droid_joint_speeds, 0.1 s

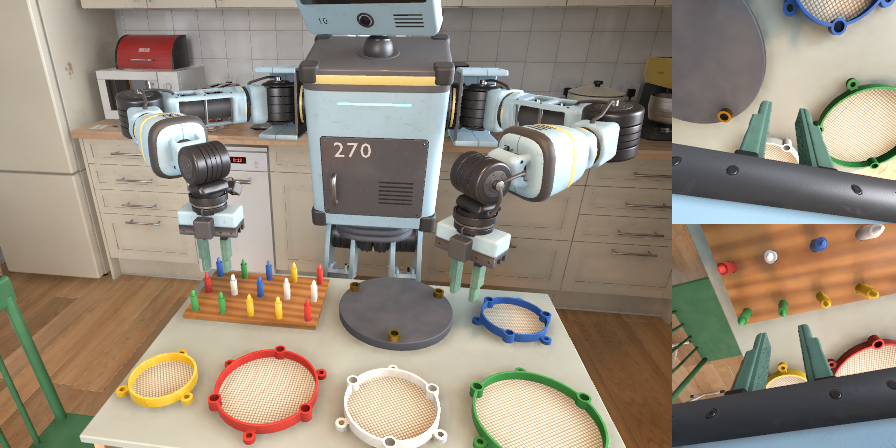R joints 107 55 -99 108 -91 83 -127, 450 -279 235, 0 0 -100, -1 100 0, 30. L joints 107 39 -99 99 91 -83 22, 483 192 241, -1 0 -100, 61 79 0, 26. Torso joints 488. Base. Camera 1178 65 673, -90 -13 -41, -14 99 0

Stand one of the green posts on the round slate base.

[0.00, 0.00, 0.00, 0.00, 0.00, 0.00, 0.00, 0.72, -0.22, -0.02, -0.01, -0.56, -0.12, 0.20, -1.16, 0.76, 0.000, 0.000, 0.000, 0.00]
